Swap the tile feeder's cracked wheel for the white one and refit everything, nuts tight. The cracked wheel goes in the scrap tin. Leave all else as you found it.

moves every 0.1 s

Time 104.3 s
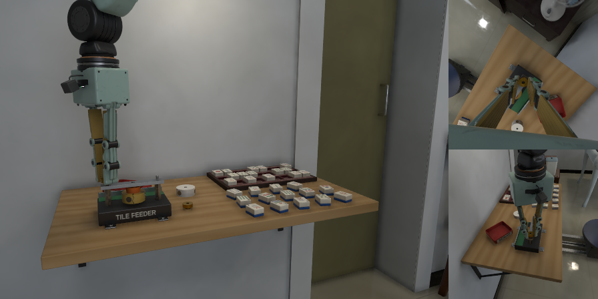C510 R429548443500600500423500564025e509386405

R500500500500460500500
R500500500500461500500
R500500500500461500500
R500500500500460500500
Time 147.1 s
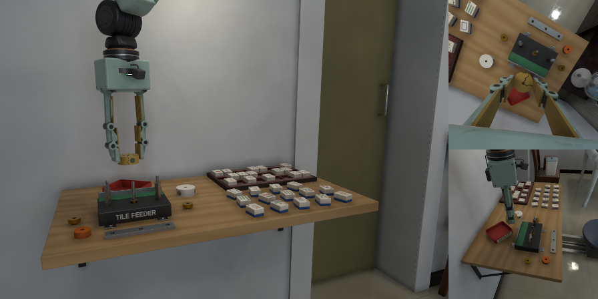C510 R434542473501600498418500443055e516390421

R488518532502540501500
R487519531502539501500
R488524529502538501500
R489527527502535501500
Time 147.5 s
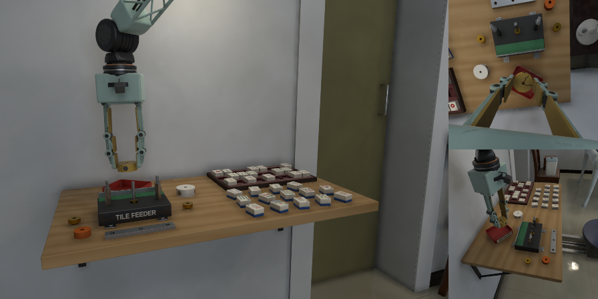C510 R429551486502600499400502499055e514407428

R492528518502523502500
R496525509501511502500
R498514502
R500504500
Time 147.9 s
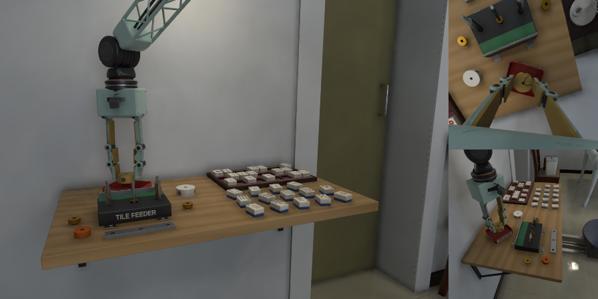C510 R428559490500600499401501515055e513418432

hold
hold
hold
hold
hold
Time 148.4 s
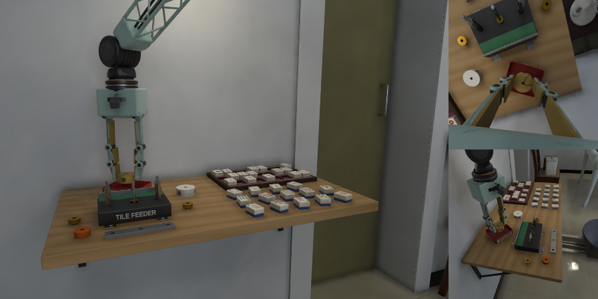C510 R428559490500600500401500515055e513417431

R499513500
R499524500
R499525500
R500513500501500501500
